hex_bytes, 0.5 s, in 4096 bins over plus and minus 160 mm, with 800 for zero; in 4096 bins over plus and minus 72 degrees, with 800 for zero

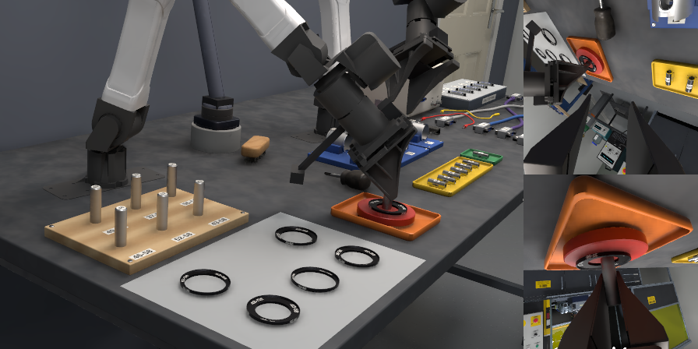R 223 332 969, 74 67 4, -6 0 100, 15. L 269 233 1179, -8 71 -70, 82 44 36, 45. Camera 378, 3 31 95, 100 -8 0

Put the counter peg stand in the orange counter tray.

8137FD81F8037F3801F07800800800800800800670
